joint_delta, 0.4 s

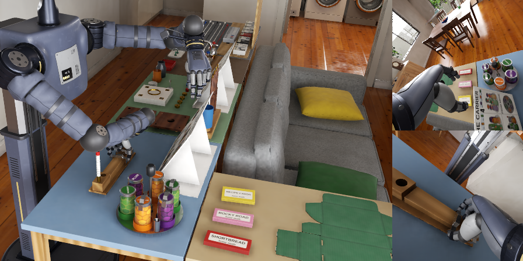R joints 50 -7 -93 75 87 -91 -103, 252 112 37, 0 -1 -100, -99 -13 0, 38, tips 15 10 124, 15 82 125, 7 43 74, -10 41 66, -21 39 59. L joints 85 35 -61 95 85 -79 4, 562 75 414, 0 0 -100, -58 82 0, 66, tips 15 -6 124, 24 -87 125, 6 -88 125, -10 -40 66, -21 -39 60. Torso joints 770. Base. Camera 1057 -1274 1034, -29 83 -48, 93 36 7

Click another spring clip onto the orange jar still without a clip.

R530530542579527473571483t501518498i502482498m500500495r500500496l501501495 L500499500499500500500501t500500500i500500500r500500499l500500500 B500500500
